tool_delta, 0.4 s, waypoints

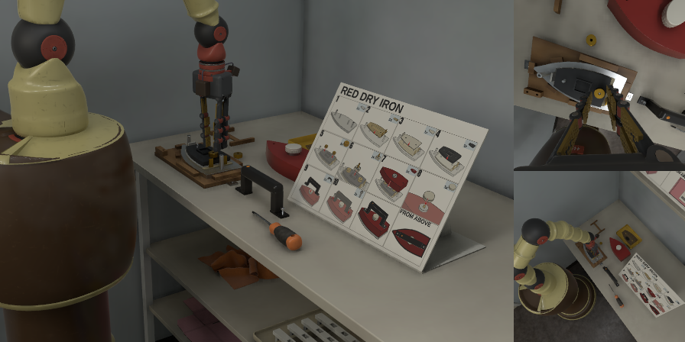R -105 614 1756, 0 100 0, 81 0 -59, 31. Base. Camera 701, 0 37 93, 100 -1 0

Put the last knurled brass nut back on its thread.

R514498483500500423506 B501500500
